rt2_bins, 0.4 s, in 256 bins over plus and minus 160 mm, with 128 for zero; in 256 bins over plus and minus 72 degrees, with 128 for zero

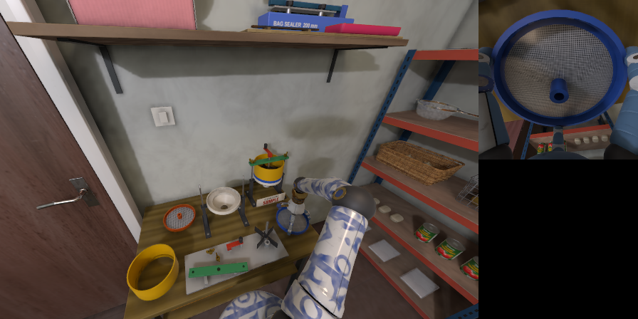R 476 -336 868, 0 0 -100, 71 -70 0, 142, tips 0 -92 140, 81 47 139, -80 46 140. Base. Camera 26 122 1622, 80 -27 -53, -32 -95 0

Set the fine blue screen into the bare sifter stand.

0 131 150 190 128 127 148 0 128 128 128 128 128 128 128 128 128 128 128 128
